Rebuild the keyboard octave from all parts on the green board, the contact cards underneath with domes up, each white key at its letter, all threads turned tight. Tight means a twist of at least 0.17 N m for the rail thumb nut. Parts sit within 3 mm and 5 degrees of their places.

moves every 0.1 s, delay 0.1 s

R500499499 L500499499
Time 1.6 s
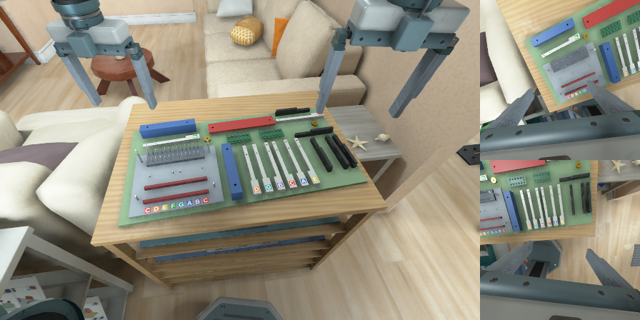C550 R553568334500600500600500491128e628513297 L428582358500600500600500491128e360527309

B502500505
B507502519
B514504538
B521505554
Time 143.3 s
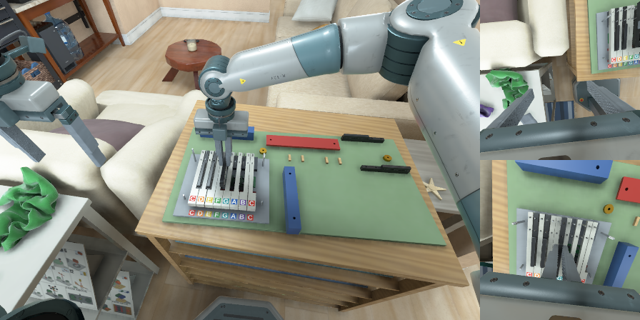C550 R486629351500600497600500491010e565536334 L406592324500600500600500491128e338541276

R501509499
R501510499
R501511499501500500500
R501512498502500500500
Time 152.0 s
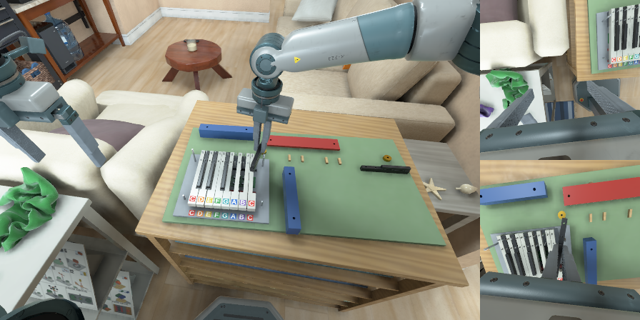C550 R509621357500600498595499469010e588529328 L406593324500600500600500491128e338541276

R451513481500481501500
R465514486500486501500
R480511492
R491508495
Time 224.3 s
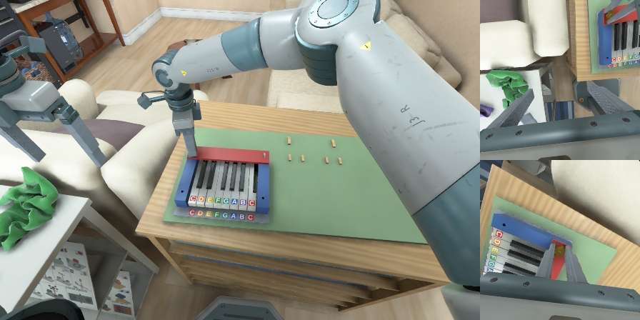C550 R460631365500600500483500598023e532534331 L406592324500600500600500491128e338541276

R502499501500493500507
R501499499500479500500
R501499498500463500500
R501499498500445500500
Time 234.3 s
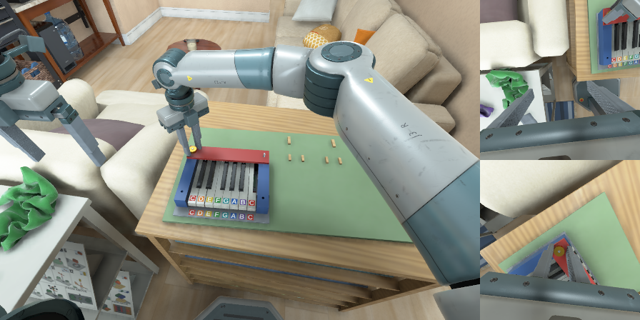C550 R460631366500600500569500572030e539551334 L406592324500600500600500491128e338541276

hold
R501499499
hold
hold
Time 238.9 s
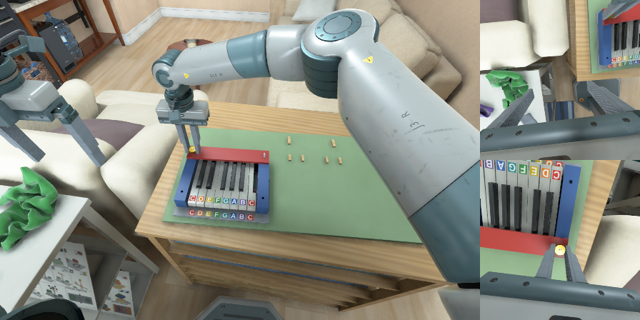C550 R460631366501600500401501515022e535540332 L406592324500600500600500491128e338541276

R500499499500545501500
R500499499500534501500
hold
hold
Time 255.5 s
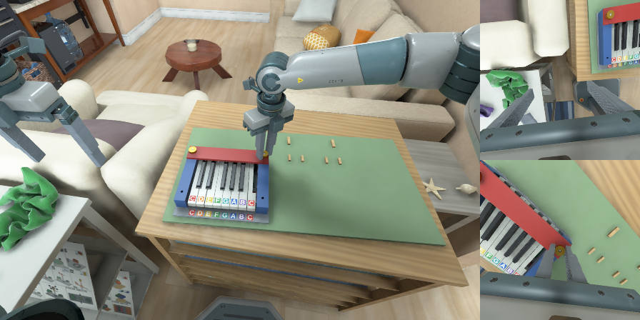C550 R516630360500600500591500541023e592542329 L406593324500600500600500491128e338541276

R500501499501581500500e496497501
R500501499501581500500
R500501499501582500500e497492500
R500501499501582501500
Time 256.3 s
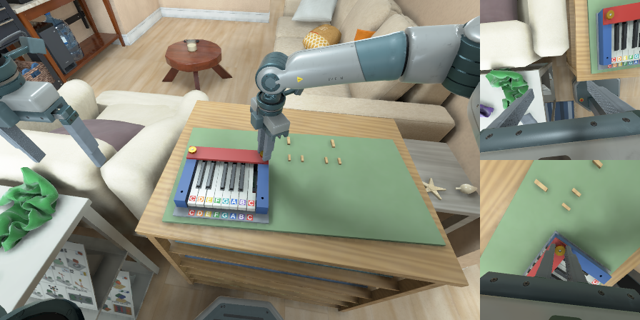C550 R516630360500600500529500404023e591539329 L406593324500600500600500491128e338541276

R500501499501582501500
R500501500501582501500e496492500
R500500500501581500500
R500500500501581500500
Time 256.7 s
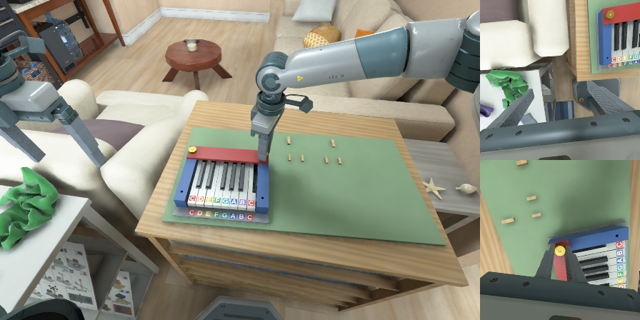C550 R516630360500600500447500415023e590536329 L406592324500600500600500491128e338541276

R500500500501582500500
R500500500501582500500e494490500
R500500500501582500500
R500500500501582500500
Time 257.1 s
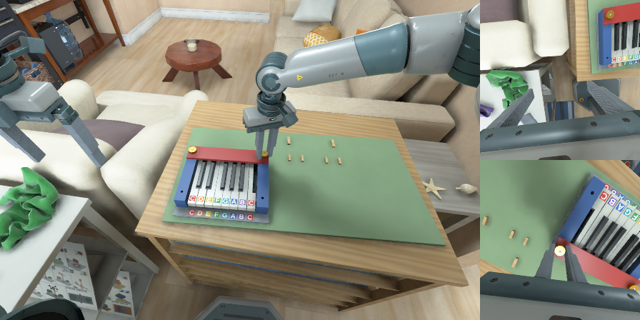C550 R516630360500600500401500483023e589534329 L406593324500600500600500491128e338541276

R500500500501582500500
R501500500501582500500e491488500
R501500500501581500500
R501500500500575500500
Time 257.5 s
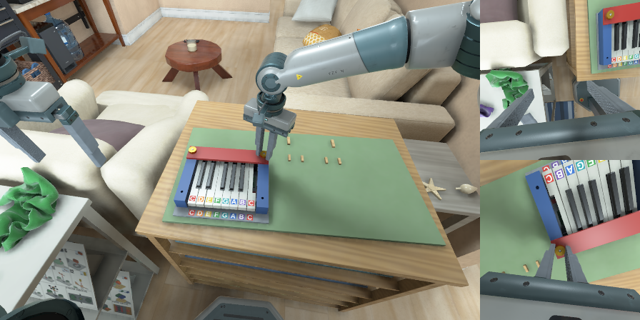C550 R516630360500600500422500563023e588530328 L406593324500600500600500491128e338541276

R501500500500566500500
R501500500500547500500
R501500500501528500500
hold
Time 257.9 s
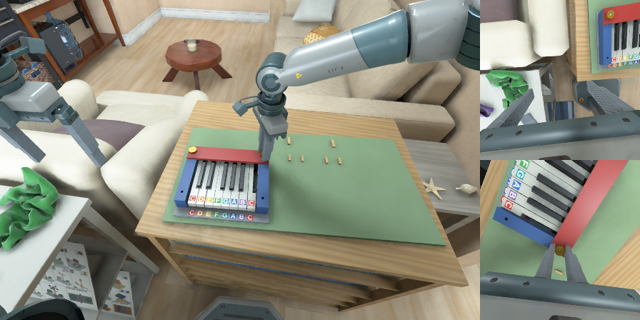C550 R516630360500600500477500597023e586527328 L406593324500600500600500491128e338541276

hold
hold
hold
R501500500500498500510
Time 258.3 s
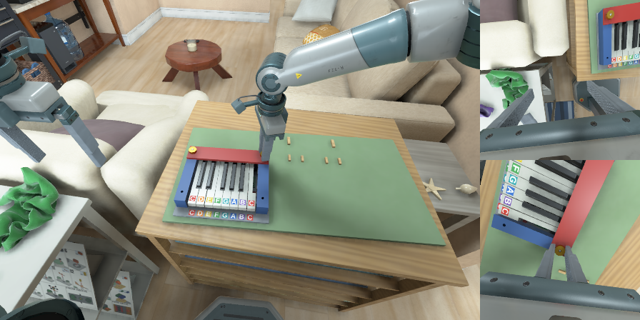C550 R516630360500600500484500599023e586526328 L406593324500600500600500491128e338541276

R501500500500493500507
R501500499500480500500
R500499499500464500500e500505501
R500499498500446500500
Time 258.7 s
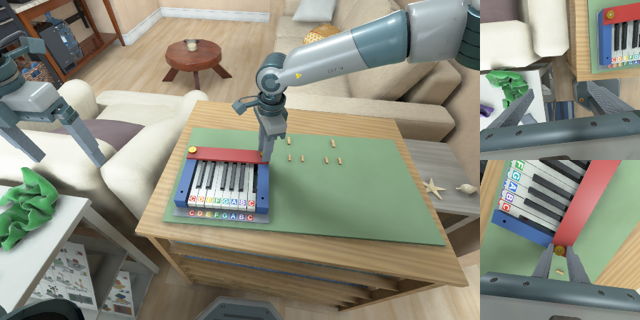C550 R516631360500600500473500596030e586527328 L406593324500600500600500491128e338541276

R500499499500433500500
R501499499500426500500
R501499499500422500500
R501499499501421500500e503512502
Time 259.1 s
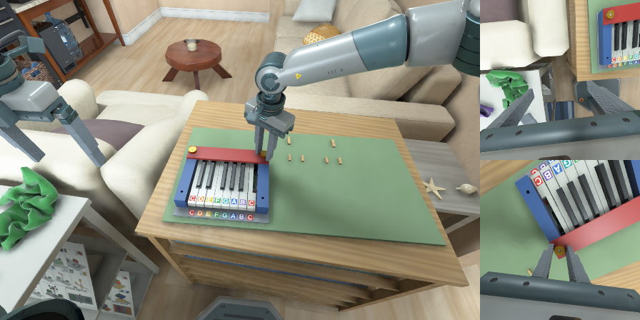C550 R516630360500600500419500559030e587529328 L406592324500600500600500491128e338541276

R501499499500420500500
R500499499500420500500
R500499499500419500500
R500500499500419500500e503511501
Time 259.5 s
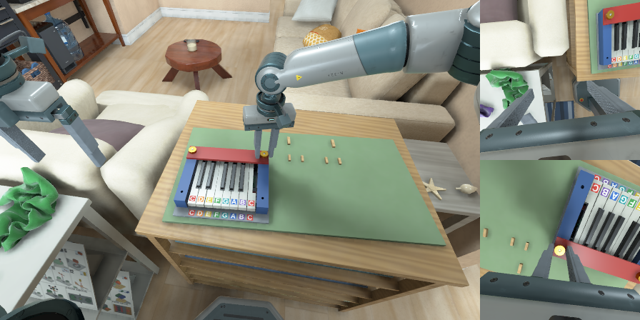C550 R516630360500600500402500479030e589533329 L406593324500600500600500491128e338541276

R501500498500419500500
R501499499500420500500
R501499498500420500500
R500499499500420500500e502509501
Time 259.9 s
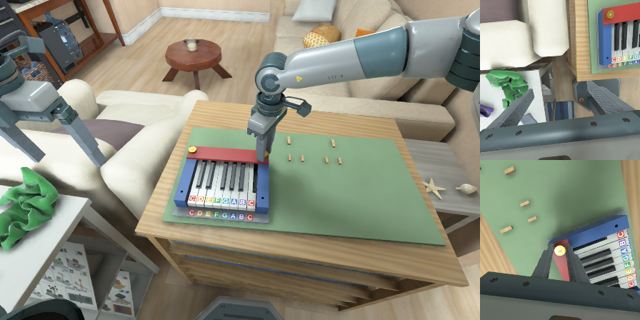C550 R516630360500600500451501413030e590536329 L406592324500600500600500491128e338541276

R501500498500420500500
R501499499500419500500
R501499499500419500500e500507501
R501499499500419500500
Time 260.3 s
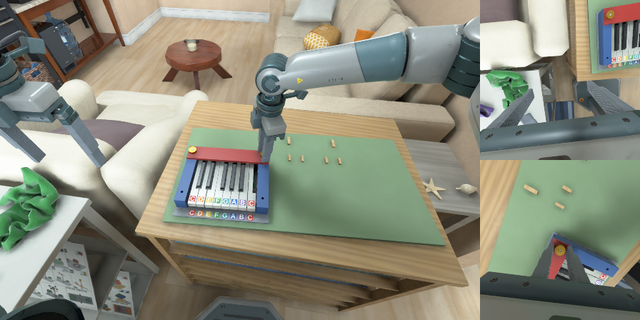C550 R516631360500600501532500405030e591539329 L406593324500600500600500491128e338541276

R501500499500420500500
R501500498500420499500
R501499498500420499500
R501499499500420499500e499505501
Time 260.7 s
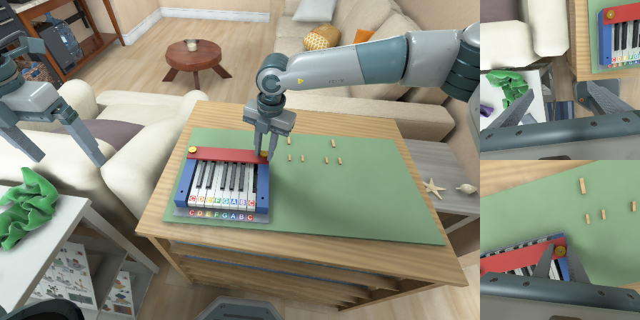C550 R516631360500600500592500461030e592541329 L406593324500600500600500491128e338541276

R501499499500419500500
R501499499500420500500
R501499499500426500500
R501499499500435500500
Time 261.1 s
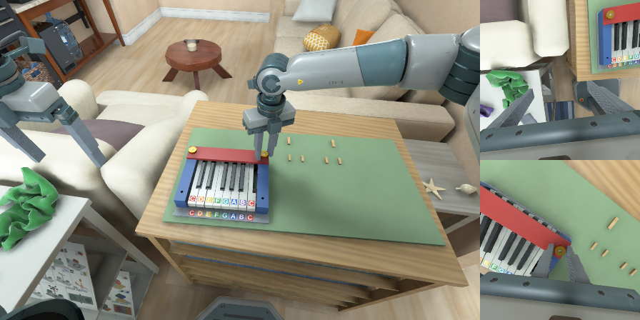C550 R516631360500600500590500543030e593542329 L406593324500600500600500491128e338541276

R501499499500454500500e498503501
R501499499500473500500
hold
hold
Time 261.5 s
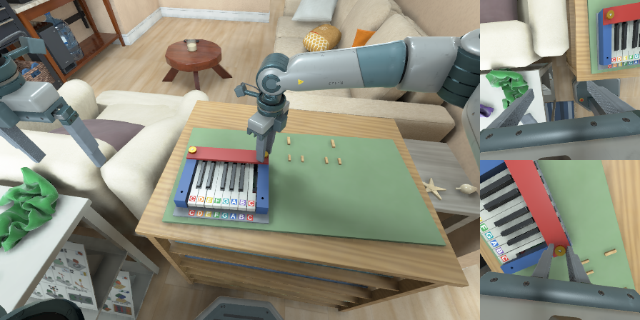C550 R516631360500600500560500580030e593544329 L406593324500600500600500491128e338541276

hold
hold
R501499499500502500470
R501499499500507500500
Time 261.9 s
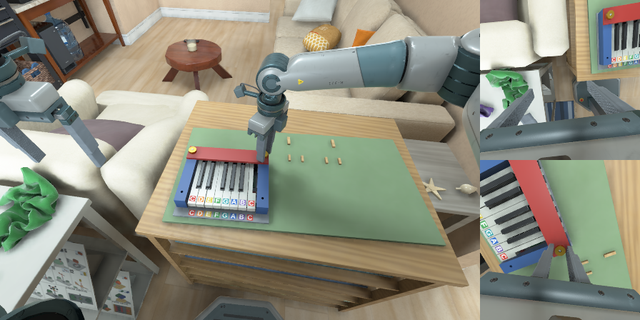C550 R516631360500600500558500581027e593543329 L406593324500600500600500491128e338541276

R501499499500520500500
R501499499500536500500
R500499499500554500500e496497501
R500499499500567500500
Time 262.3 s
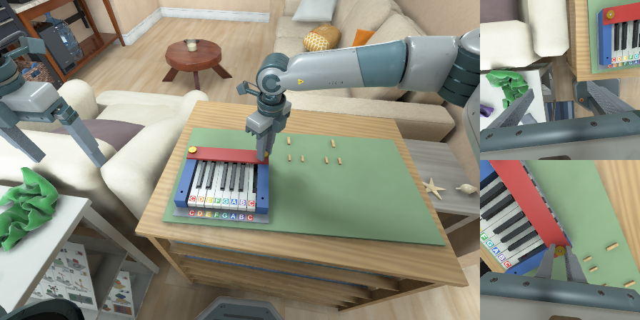C550 R516631360500600500575500566023e593543329 L406593324500600500600500491128e338541276

R500499499500575500500
R500499499500578500500
R500499499500580500500e495494501
R500499499500580500500
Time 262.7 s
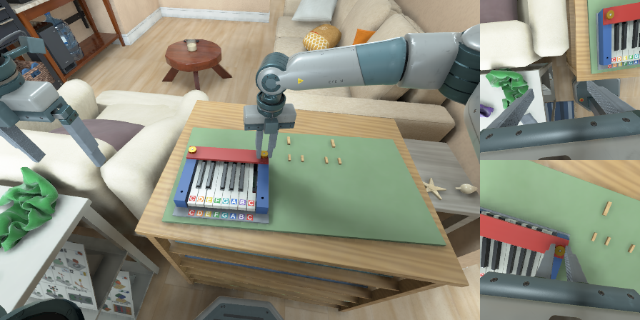C550 R516630360500600500600500496023e592542329 L406592324500600500600500491128e338541276

R500499499500580500500
R500499499500580500500
R500499499500581500500
R500499499501581500500e497493500
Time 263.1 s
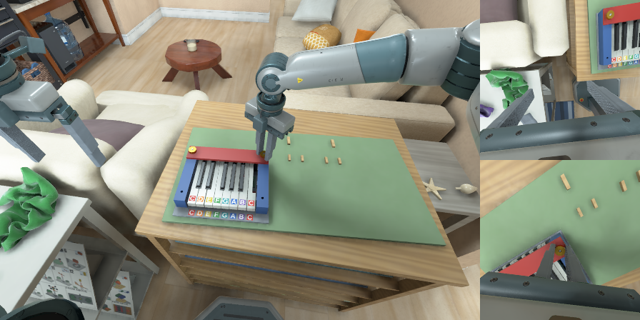C550 R516630360500600500564500423023e592540329 L406592324500600500600500491128e338541276

R500499499501581500500
R500499499501580500500
R500500499500580500500e496492500
R500500500501580501500
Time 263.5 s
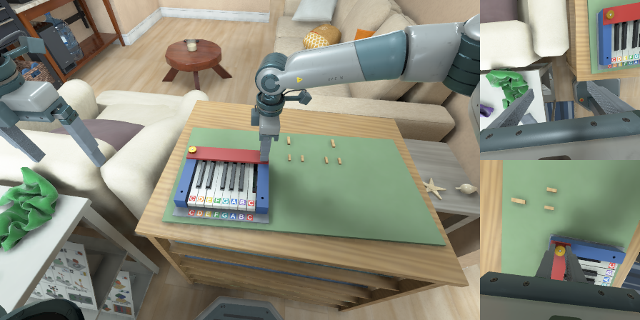C550 R516631360501600500485500401023e591538329 L406593324500600500600500491128e338541276

R500500500501581501500
R500500500501581501500
R500500500501581500500e495491500
R500500500501580500500
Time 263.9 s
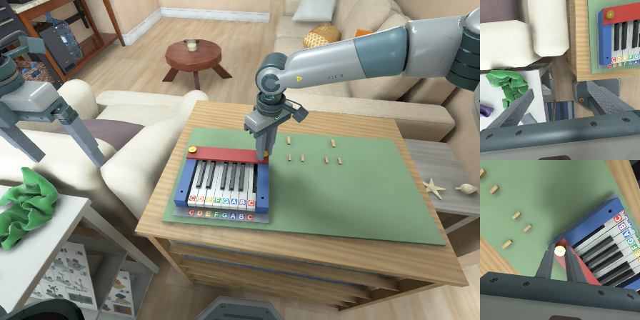C550 R516631360500600500416500446023e590535329 L406592324500600500600500491128e338541276

R500500500501580500500
R500500500501580500500e493489500
R500500500501581500500
R501500500501581500500
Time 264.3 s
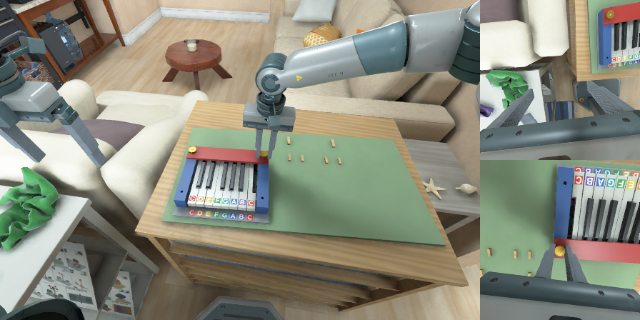C550 R516631360500600500404500527023e589533329 L406593324500600500600500491128e338541276

R501500500501580500500
R501500500501574500500e492487499
R501500500501565500500
R501500500500546500500
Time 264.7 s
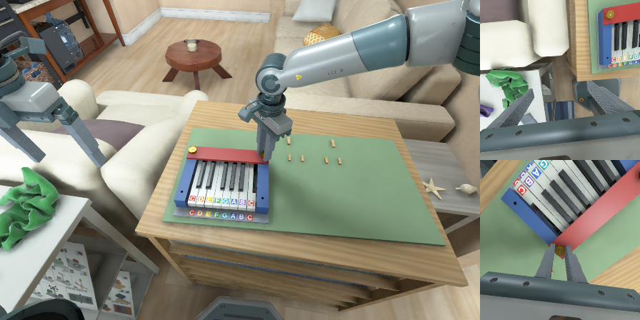C550 R516631360500600500453500589023e587529328 L406593324500600500600500491128e338541276

R501500500500527500500
hold
hold
hold
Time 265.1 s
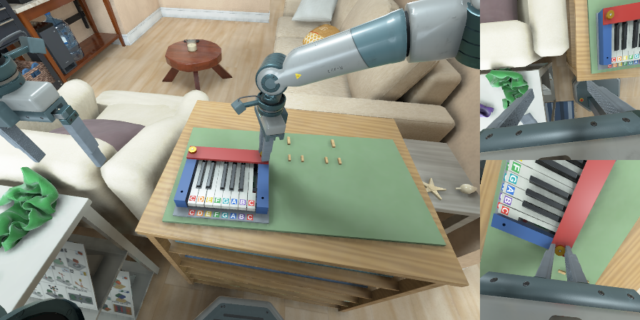C550 R516631360500600500483500599023e586526328 L406593324500600500600500491128e338541276

hold
R501499500501498500510
R501499500501493500507
R501499499500479500500
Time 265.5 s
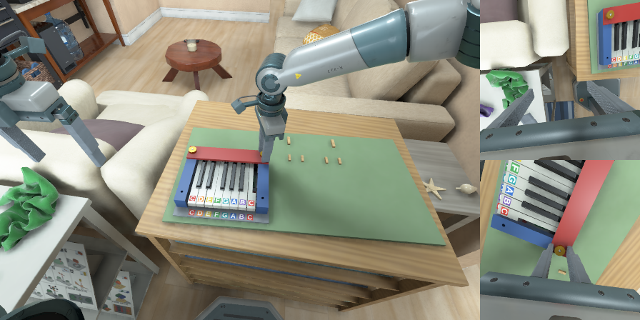C550 R516631360500600500483500599033e586526328 L406593324500600500600500491128e338541276

R501499498500464500500
R501499498500446500500
R501500499500433500500
R500500499500425500500
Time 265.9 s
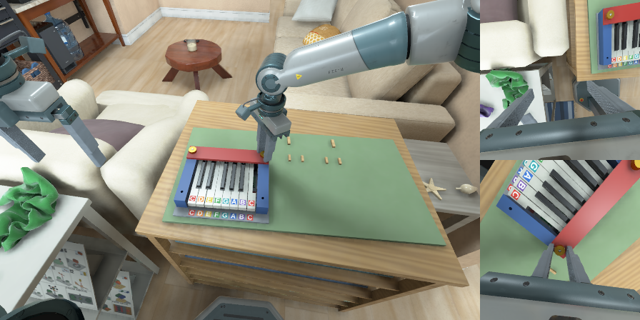C550 R516631360500600500448500585030e587528328 L406593324500600500600500491128e338541276

R500499500500422500500e503513502
R500499499500421500500
R501499499500420500500
R501499499500420500500
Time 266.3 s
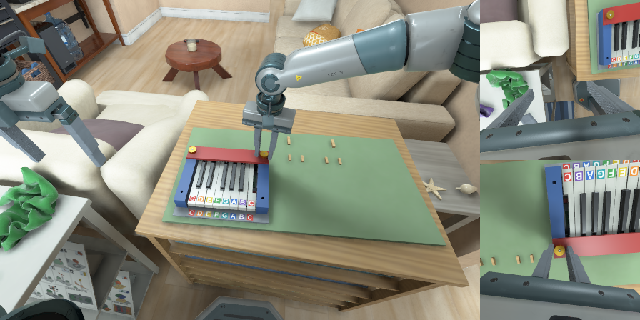C550 R516631360500600500402500521030e588532328 L406593324500600500600500491128e338541276

R501499499500419500500e503510501
R500500499500419500500
R500499499500419500500
R500499498500420500500
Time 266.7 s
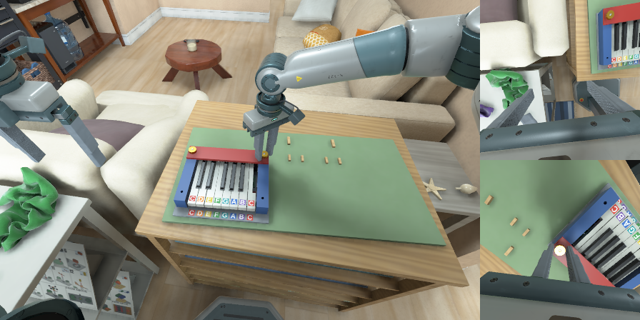C550 R516631360500600500420500441030e590535329 L406593324500600500600500491128e338541276

R501499498500420500500e502510501
R501499498500420500500
R501499499500420500500
R501499499500420500500e500507501
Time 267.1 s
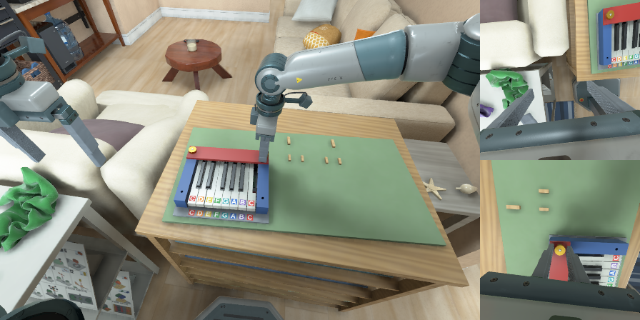C550 R516631360500600500491500400030e591538329 L406593324500600500600500491128e338541276

R501499499500419500500
R501500499500419500500
R501500498500419500500
R501500498500420500500e500507501
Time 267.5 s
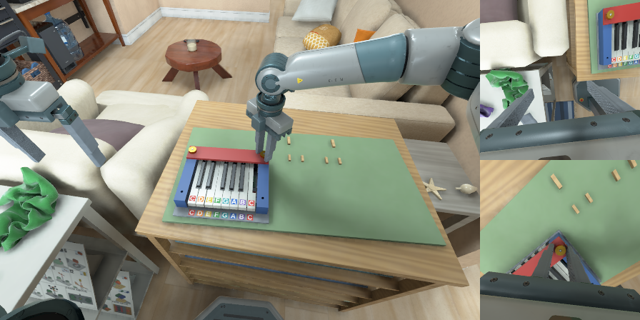C550 R516631360500600500568500427030e592540329 L406593324500600500600500491128e338541276

R501499499500420500500
R501499499500420500500
R501499499500419500500
R501499499500420499500e499506501
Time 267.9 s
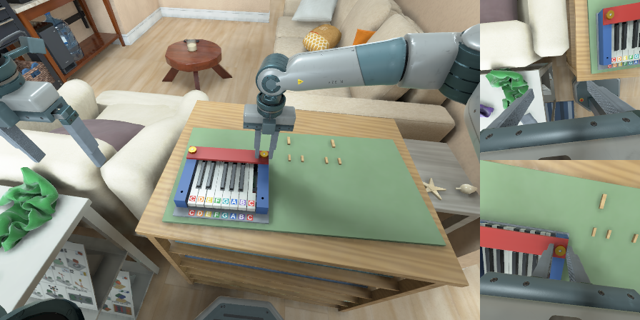C550 R516631360500600500600500502030e592542329 L406593324500600500600500491128e338541276

R501499499500426499500
R501499499500435500500
R501499499500454500500
R501499499500473500500
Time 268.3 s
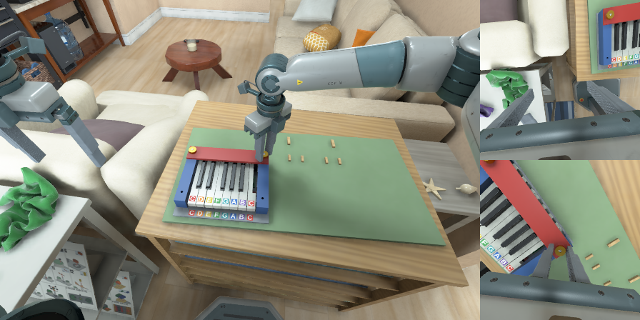C550 R516631360500600500571500571030e592544329 L406593324500600500600500491128e338541276

hold
hold
hold
hold
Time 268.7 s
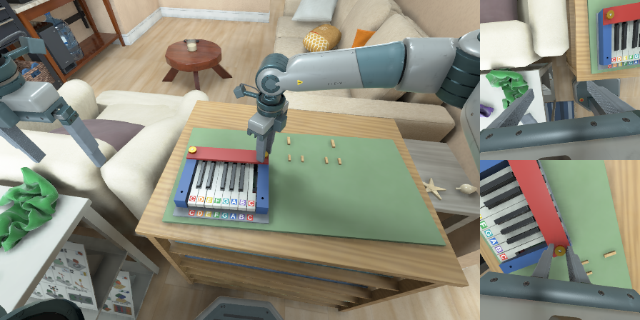C550 R516631360500600500558500581030e593544329 L406593324500600500600500491128e338541276

R501499499500502500470
R501499499500507500500
R501499499500520500500e499497500
R501499499500536501500
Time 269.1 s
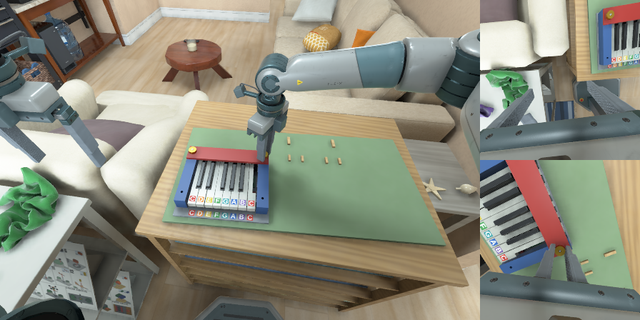C550 R516631360500600500561500579023e593544329 L406593324500600500600500491128e338541276

R501499499501554501500
R501499499501567501500
R500499499501575500500e498494500
R500499498500578500500
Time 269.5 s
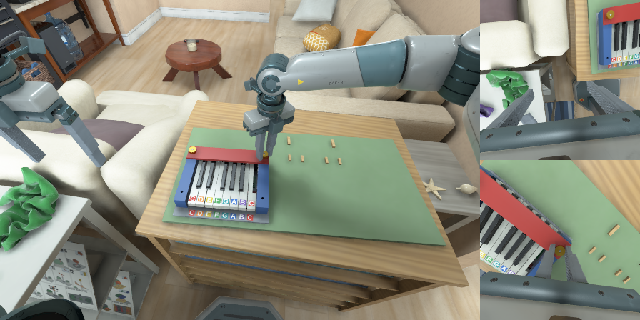C550 R516631360500600500593500536023e593543329 L406593324500600500600500491128e338541276

R500499498500580500500
R500499498500580501500
R500499499500580501500e498495500
R500499499500580501500
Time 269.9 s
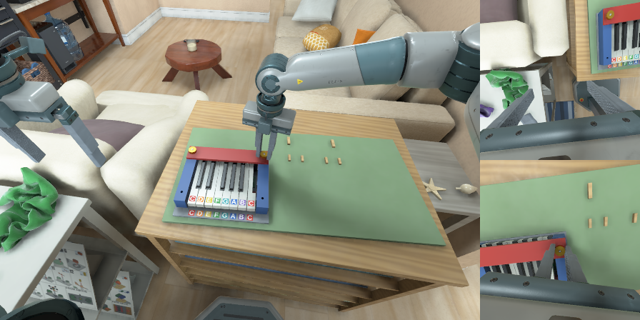C550 R516631360500600500590500455023e592541329 L406593324500600500600500491128e338541276

R500499499500581501500
R499499499501581501500
R499499499501581501500e497493500
R499499499501580501500
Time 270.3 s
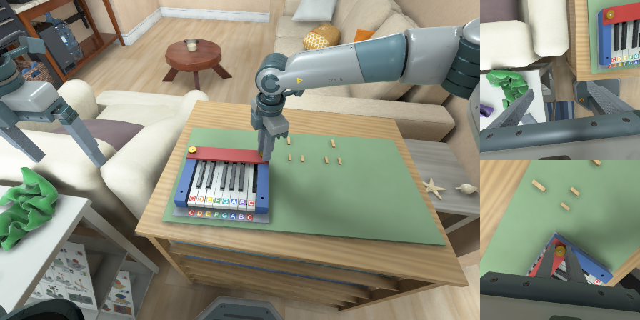C550 R516631360500600500526500403023e591539329 L406593324500600500600500491128e338541276

R499500499501580500500
R499500500501580500500
R500500500501581500500e496492500
R500500500501581501500
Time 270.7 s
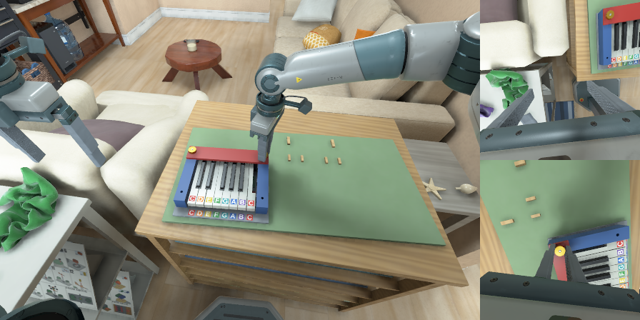C550 R516631360501600500446500416023e590537329 L405593324500600500600500491128e337541276

R500500500501581500500
R500500500501580500500e494490500
R500500500501580500500
R500500500501580500500
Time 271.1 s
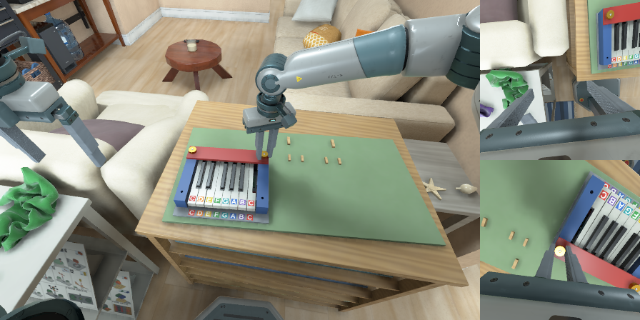C550 R516631360500600500401500485023e589535329 L406593324500600500600500491128e338541276

R500500500501581500500
R500500500501581500500
R501500500501580500500e491488500
R501500500501574500500
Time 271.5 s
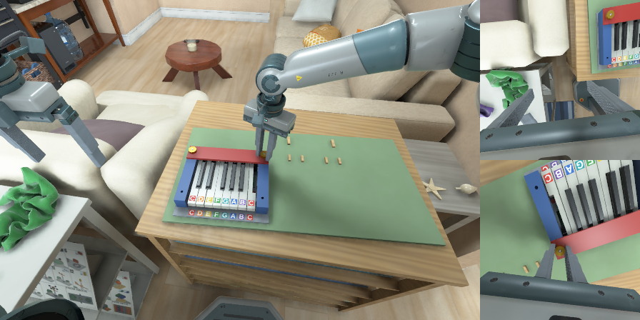C550 R516631360500600500423500564023e588531329 L406593324500600500600500491128e338541276

R501500500501565500500
R501500500501546500500
R501500500500527500500
hold
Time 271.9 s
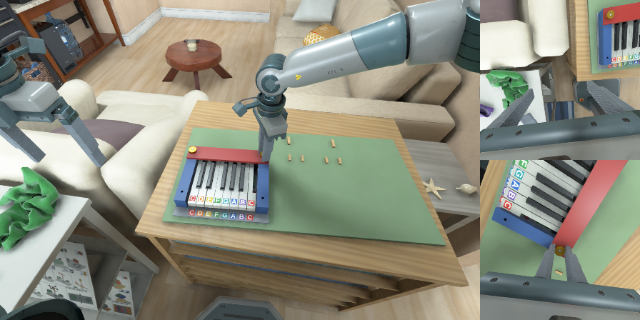C550 R516631360500600500477500597023e587528328 L406593324500600500600500491128e338541276

hold
hold
hold
R501499500500498500510
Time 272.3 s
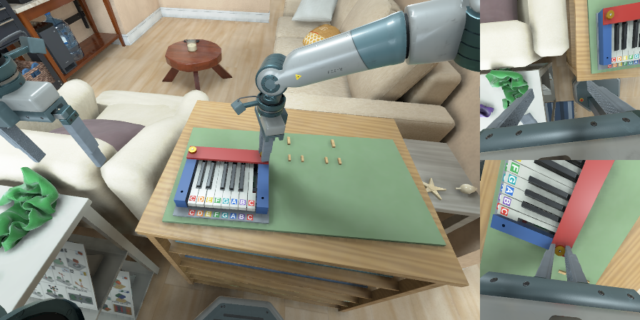C550 R516631360500600500484500599023e586527328 L406593324500600500600500491128e338541276

R501499500500493500507
R501499499500479500500
R501499499500463500500
R501499498500446500500
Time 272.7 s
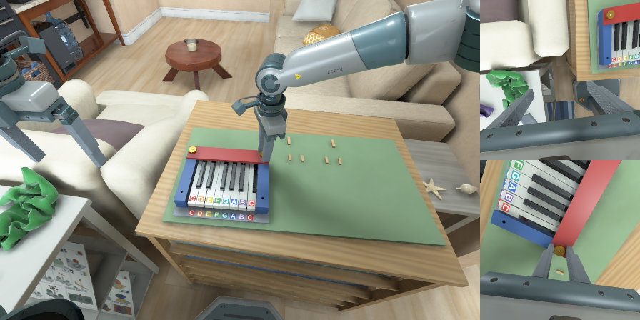C550 R516631360500600500474500596030e586528328 L406593324500600500600500491128e338541276

R501499499500433500500e502511502
R500499499500426500500
R500500499501422500500
R500500499500421500500
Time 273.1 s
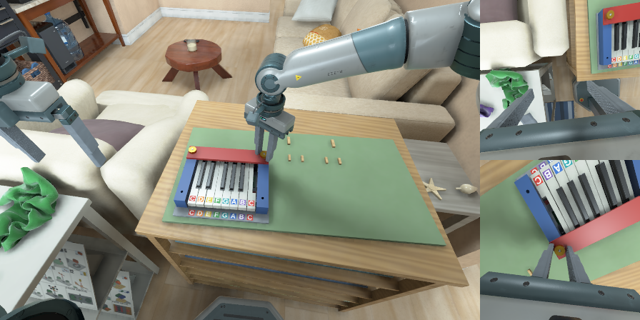C550 R516631360500600500419500559030e588530328 L406593324500600500600500491128e338541276

R501499499500420500500
R501499499500419500500e503510501
R501499499500419500500
R500499499500419500500
